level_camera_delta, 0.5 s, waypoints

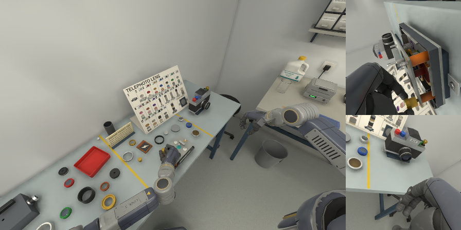R 344 510 411, 0 100 0, -28 0 96, 21, tips 14 29 124, 23 64 125, 7 65 125, -10 40 66, -21 39 60. L -46 627 371, -54 41 74, -81 0 -59, 8, tips 15 -31 124, 15 -62 125, 7 -45 64, -10 -42 58, -21 -41 52. Base. Camera 702, 0 71 71, 100 0 0

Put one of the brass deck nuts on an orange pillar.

R500500500t500500500i500500501m500500500r500500500l500501499 L500500500499500499508t500505500i500494500m500500501r500501500l500500500 B500499500
